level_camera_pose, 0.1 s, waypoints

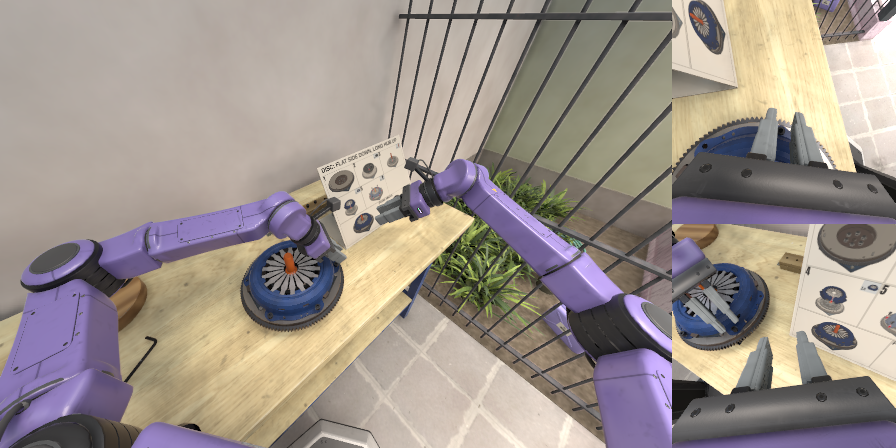R 126 399 468, -74 64 19, 24 0 97, 32. L 6 461 381, 54 82 20, 35 0 -94, 20. Base. Camera 1427, 0 68 73, 100 0 0
R532600367426564519524500597032 L501615345554582520535500406020 B500500500

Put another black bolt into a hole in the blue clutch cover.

L499604350552582525543500410020
